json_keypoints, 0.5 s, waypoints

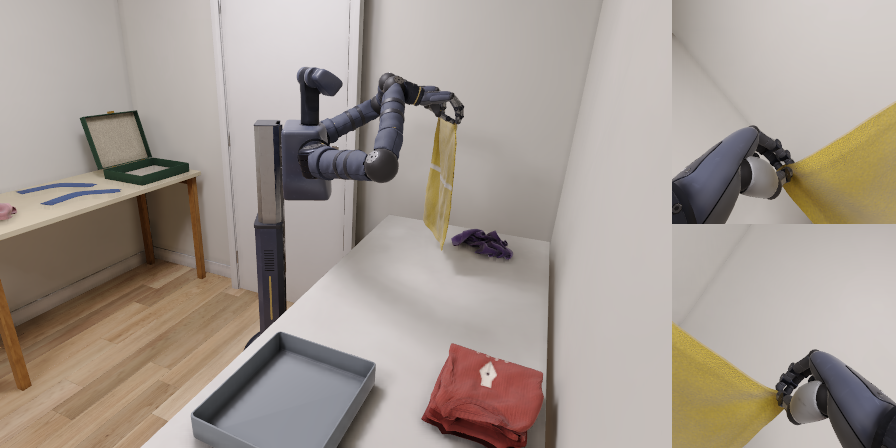R 516 -262 551, 57 -4 -82, 82 -6 57, 0, tips 15 46 121, 21 59 126, 5 59 126, -13 52 122, -28 54 110. L 536 -20 550, 57 -4 -82, -82 7 -57, 0, tips 16 -46 122, 24 -57 126, 4 -57 125, -13 -51 122, -28 -52 109. Base. Camera 60 -1670 742, 5 93 -36, 100 -5 2
{"right": {"points": [446.9, -256.5, 648.9, 507.5, -260.9, 545.0, 523.8, -262.2, 556.5], "thumb": [15.0, 46.4, 120.5], "index": [20.7, 59.2, 125.5], "middle": [4.6, 58.8, 125.8], "ring": [-12.7, 52.5, 121.6], "little": [-28.0, 53.9, 109.6]}, "left": {"points": [467.5, -14.6, 648.6, 528.1, -19.3, 544.7, 544.4, -20.6, 556.2], "thumb": [15.8, -45.5, 121.7], "index": [23.8, -56.9, 125.7], "middle": [3.9, -57.2, 125.4], "ring": [-12.8, -50.5, 122.0], "little": [-28.0, -52.0, 109.0]}, "base": [0.0, 0.0, 0.000]}

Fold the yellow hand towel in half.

{"right": {"points": [446.7, -256.4, 649.0, 507.4, -260.9, 545.1, 523.7, -262.1, 556.6], "thumb": [18.5, 65.2, 110.8], "index": [19.9, 42.4, 118.2], "middle": [4.5, 50.4, 121.2], "ring": [-12.7, 52.4, 121.6], "little": [-28.0, 53.8, 109.6]}, "left": {"points": [467.4, -14.5, 648.7, 528.0, -19.2, 544.8, 544.3, -20.6, 556.3], "thumb": [18.4, -67.0, 110.7], "index": [20.0, -39.9, 118.6], "middle": [4.8, -49.1, 121.8], "ring": [-12.8, -51.1, 122.0], "little": [-27.9, -52.5, 109.0]}, "base": [0.0, 0.0, -0.038]}
